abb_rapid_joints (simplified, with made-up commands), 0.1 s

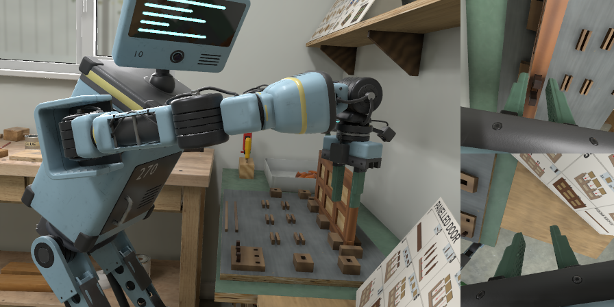R joints 131 18 -89 53 97 -101 -19, 646 -177 271, 0 0 -100, 82 -57 0, 35. L joints 139 59 -100 79 -81 100 -49, 545 446 260, 0 0 -100, -94 -35 0, 26. Torso joints 391. Base. Camera 700 -1040 504, -33 93 -18, 94 35 6
T_ROB_R: MoveAbsJ [130.9,18.2,-88.9,53.0,96.6,-101.4,-19.4], v10, fine, tool0;
T_ROB_R: g_MoveTo 35.3;
T_ROB_L: MoveAbsJ [139.2,59.2,-99.7,79.5,-80.9,100.3,-49.3], v10, fine, tool0;
T_ROB_L: g_MoveTo 25.6;
Set_torso [391.2];
Set_base [0.0,0.0,0.0];

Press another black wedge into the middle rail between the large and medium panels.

T_ROB_L: MoveAbsJ [140.7,58.5,-98.7,79.6,-80.2,102.5,-48.3], v150, fine, tool0;
